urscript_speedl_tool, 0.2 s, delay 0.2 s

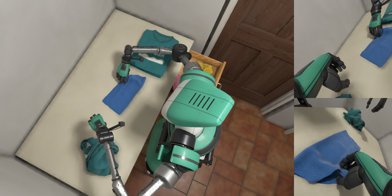R -126 1372 671, 0 100 -2, -37 -2 -93, 30, tips 16 26 124, 21 71 125, 4 72 125, -12 65 122, -28 67 109. L -243 1198 302, -10 99 13, 54 16 -83, 32, tips 15 -23 124, 21 -70 126, 4 -70 125, -13 -71 121, -28 -73 109. Base. Camera 2187, 2 93 35, 100 -2 0

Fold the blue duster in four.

speedl(in_tool([-0.004, 0.001, -0.044, 0.00, 0.00, 0.00]), a=5) # right
rq_move(139) # right
set_thumb([-0.001, -0.042, 0.003]) # right
set_index([0.000, 0.036, 0.000]) # right
set_middle([0.000, 0.033, 0.000]) # right
set_ring([0.000, 0.051, 0.000]) # right
set_little([0.000, 0.056, 0.000]) # right
speedl(in_tool([0.000, 0.000, 0.000, 0.00, 0.00, 0.00]), a=5) # left
rq_move(169) # left
set_thumb([0.000, 0.000, 0.000]) # left
set_index([0.000, 0.000, 0.000]) # left
set_middle([0.000, 0.000, 0.000]) # left
set_ring([0.000, 0.000, 0.000]) # left
set_little([0.000, 0.000, 0.000]) # left
set_base([0.000, 0.000, 0.00])
